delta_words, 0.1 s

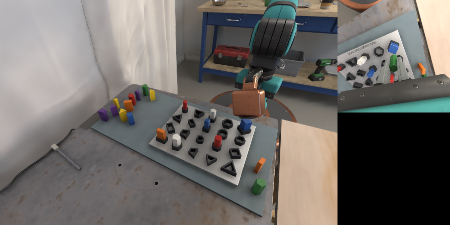R 244 372 431, 1 100 0, 76 -1 -65, 17. Camera 1244, -4 65 75, 100 6 0

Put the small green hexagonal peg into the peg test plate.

R left 79 near 16 ccw 4 tipleft 1 close 17
